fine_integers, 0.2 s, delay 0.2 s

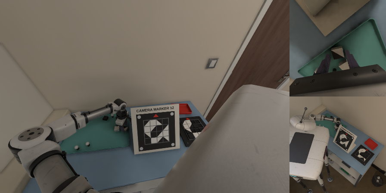R 677 -229 37, 0 0 -100, -55 83 0, 47. Base. Head -40 37. Camera 236 -56 663, 61 -52 -60, -65 -76 0
67703,-22876,3699,9076,-30072,8,4691,0,0,0,-7059,6446

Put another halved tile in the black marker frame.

67761,-22807,2912,9085,-30082,14,4691,-1,0,0,-7050,6447
